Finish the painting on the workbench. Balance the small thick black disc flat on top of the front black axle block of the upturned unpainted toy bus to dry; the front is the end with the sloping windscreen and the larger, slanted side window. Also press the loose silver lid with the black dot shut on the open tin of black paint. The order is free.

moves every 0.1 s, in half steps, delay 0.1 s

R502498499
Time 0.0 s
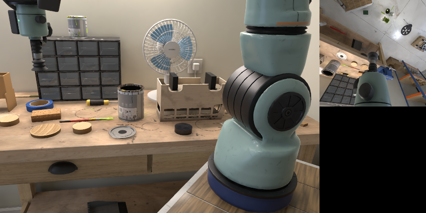C521 R448527350500600500441500419040e533437354

R503504510500506500500
R506516528500514500500
R511530547500518500500
R514542565500520500500
R515548579500520500500
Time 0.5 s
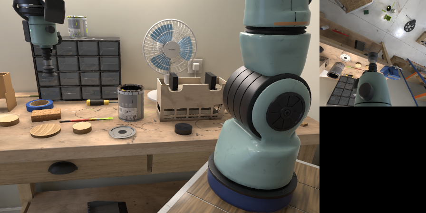C521 R450533360500600500431500427040e531437355

R515552586500520500500
R515554589501520502500
R517554588501520502500
R517554588500520500500
R517554588500520500500
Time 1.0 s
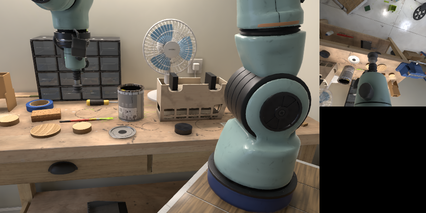C521 R453548384500600499419500442040e521439358

R517554588503520500500
R517554588503520500500
R514554588500520500500
R514554588500522500500
R517554588501522502500
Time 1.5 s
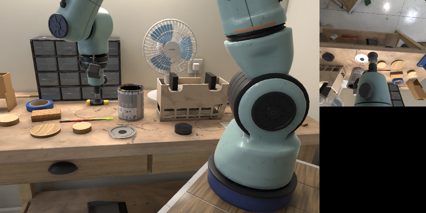C521 R457564409500600500409500459040e504445367

R517552588501520502500
R515552586500520500500
R515554586500520500500
R517554588502520499500
R515552586503520500500
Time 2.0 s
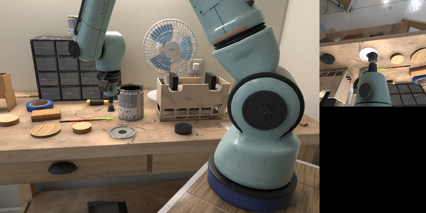C521 R461580433500600500403500478040e490456384

R514550585501516502500
R515548579
R512540566500504500500
R510528546
R507516525
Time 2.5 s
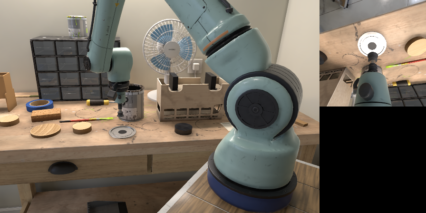C521 R464592453500600500401500486040e485468400

R503504510
R501498502
hold
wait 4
R501496494
hold
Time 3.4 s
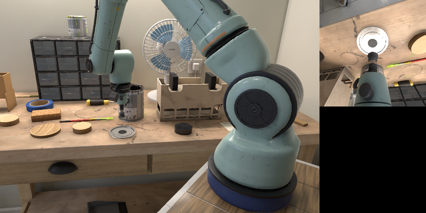C521 R465593455500600500401500486040e485468401

hold
R502502499500500500460
R502520499
R502542499
R502558496
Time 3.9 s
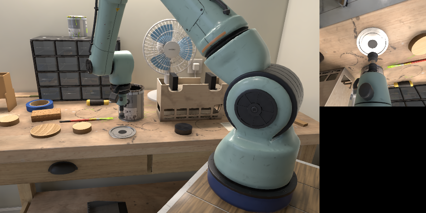C521 R465596454500600500401500486000e483471404

R502562496
R502548499
R502528499
R502512499
hold
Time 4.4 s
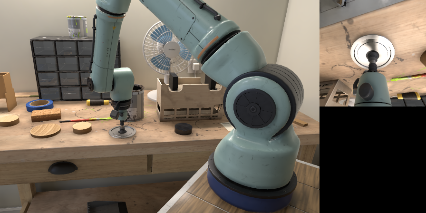C521 R465608454500600500401500486000e479479408

hold
R500484497
R502460496
R501430494
R500410493
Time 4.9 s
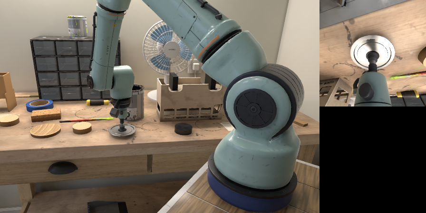C521 R465603454500600500401500486000e482473404

R500400497
R504398505
R505398519
R505402534
R507412552
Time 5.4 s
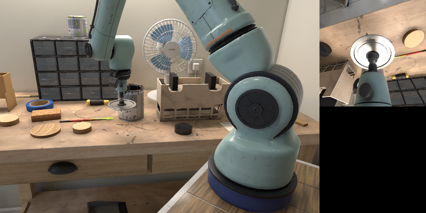C521 R465576456500600500401500486000e493459395

R510424570
R511444584
R510458593
R510474593
R511484587
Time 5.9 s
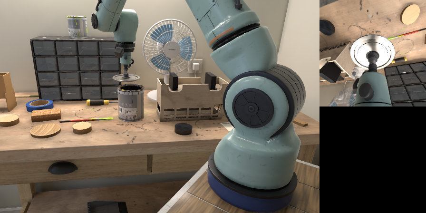C521 R467559478500600500401500486000e497462405

R508494567
R507498545
R504498522
hold
R500498500
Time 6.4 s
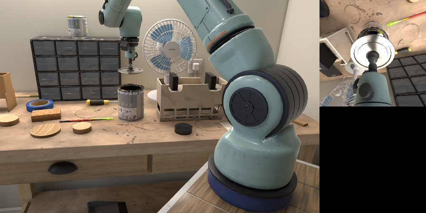C521 R469558492500600500401500486000e496467412

hold
R502498499
hold
R502500499
R502516499
R500536500
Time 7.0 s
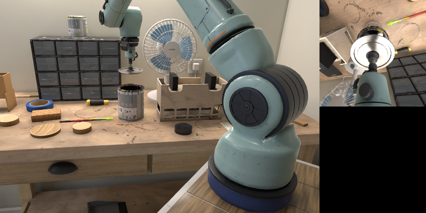C521 R469560492500600500401500486000e496467413

R500554500
R499562498
R499550498
R502534499
R503524498
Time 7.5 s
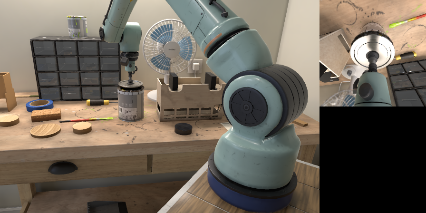C521 R469574492500600500401500486000e493473417

R502518499
R500516497
R500524497
R500530497
R500532497500500500530
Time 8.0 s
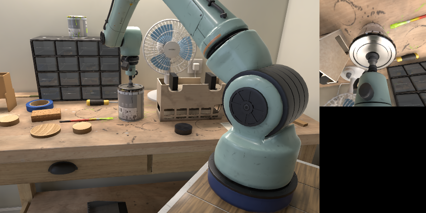C521 R469577492500600500401500486000e492475418

R500534497
R502540496
R501540494
R501540494
hold
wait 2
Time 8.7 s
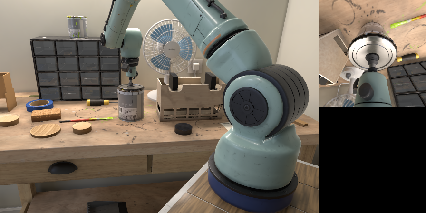C521 R469577493499600501401499486040e492475418

hold
R501544494
R501548494
hold
R501548494
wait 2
R501530494496500498460
R501512494
R501500494
R500490497
R500490500
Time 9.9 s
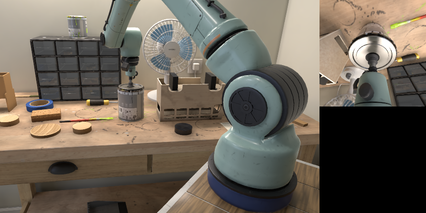C521 R469576492500600500401500486000e492475418

R501494502
R503506500
R502514499
R500518497
R500526497500498500530
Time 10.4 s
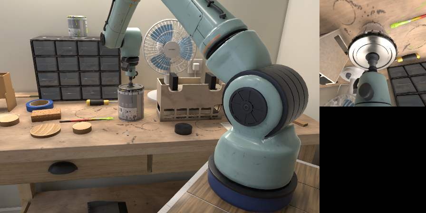C521 R469577493500600500401500486000e492475419

R500536497
R500542497500500500500
R500542497
hold
hold
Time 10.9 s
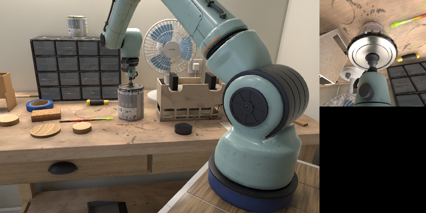C521 R469578493499600501401500486040e492476419

hold
hold
R502516499
R503490498
R508456494
R520426487
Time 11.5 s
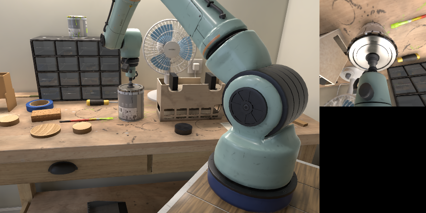C521 R469576493500600500401500486040e493473417

R545424470
R570442454
R586464445
R592482443
R596496442
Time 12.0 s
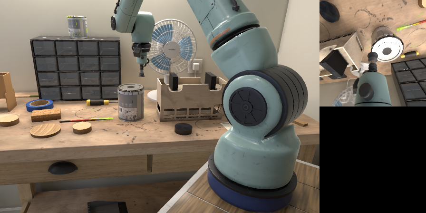C521 R486562482500600500401500486040e505458406

R596504442
R594516441
R591528441
R583544447
R573560454
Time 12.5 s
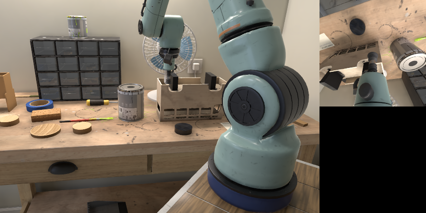C521 R511567467500600500401500486040e515451401

R555576466
R537584477
R519570485
R508548494
R502524496
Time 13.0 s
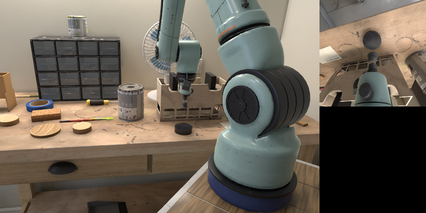C521 R522586460500600500401500486040e514458413

R500506497
hold
hold
R503520500500500500460
R502546503
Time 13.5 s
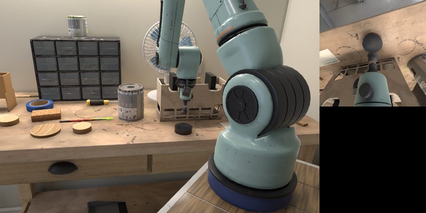C521 R522591460500600500401500486040e514460415

R502560503
R501564502
R500550500
R499528498
R500510497
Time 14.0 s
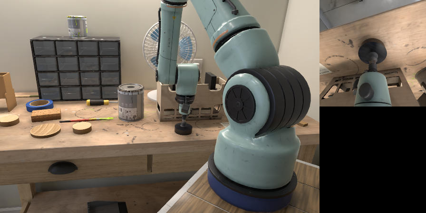C521 R522605461500600500401500486000e511470426

hold
hold
R503480498
R503454498
R502424499
